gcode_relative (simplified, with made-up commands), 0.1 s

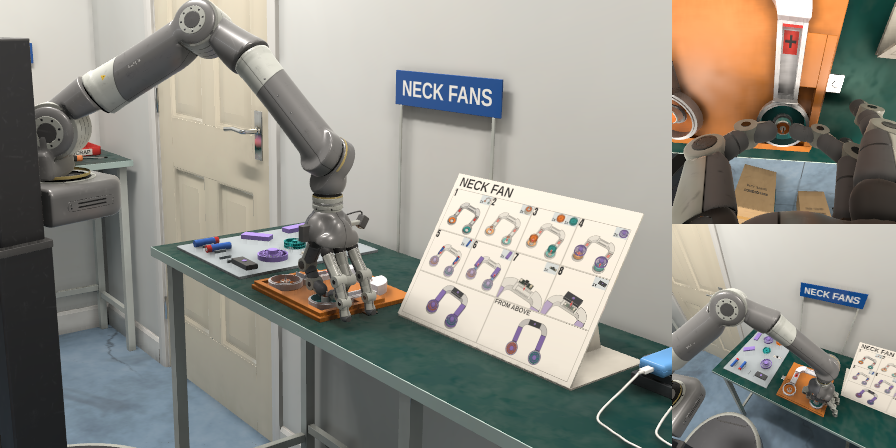R 257 -593 830, 0 0 -100, -21 -98 0, 14, tips 0 -21 158, 30 94 176, 0 16 160, -30 94 176. Camera -985 -1645 1378, 75 62 -24, 64 -77 1

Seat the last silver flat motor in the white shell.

G91 G1 X-0.3 Y-0.4 Z-2.0 A0.1 B0.1 C-0.5 S0.0
